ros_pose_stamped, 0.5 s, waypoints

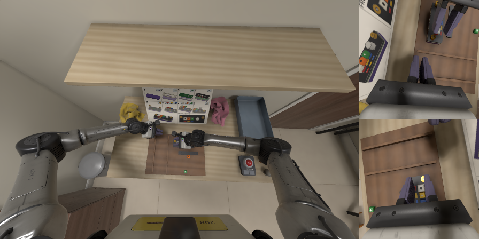R 358 17 72, 2 66 -75, 100 -4 0, 24. L 412 127 99, -2 -67 -74, -100 3 0, 7. Base. Head 0 69. Camera 216 0 832, 36 0 -93, 0 -100 0
right_pose: {position: {x: 0.3581, y: 0.0170, z: 0.0718}, orientation: {x: -0.674, y: -0.651, z: -0.253, w: 0.242}}
right_gripper: {position: 0.0239}
left_pose: {position: {x: 0.4123, y: 0.1269, z: 0.0993}, orientation: {x: 0.649, y: -0.670, z: 0.250, w: 0.259}}
left_gripper: {position: 0.0067}
base: {forward: 0.0000, left: 0.0000, turn_left: 0.000}
head: {pan: -0.001, tilt: 1.200}

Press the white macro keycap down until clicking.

right_pose: {position: {x: 0.3584, y: 0.0169, z: 0.0712}, orientation: {x: -0.674, y: -0.651, z: -0.252, w: 0.242}}
right_gripper: {position: 0.0079}
left_pose: {position: {x: 0.4124, y: 0.1267, z: 0.0993}, orientation: {x: 0.649, y: -0.670, z: 0.250, w: 0.259}}
left_gripper: {position: 0.0083}
base: {forward: 0.0000, left: 0.0001, turn_left: 0.000}
head: {pan: -0.003, tilt: 1.200}
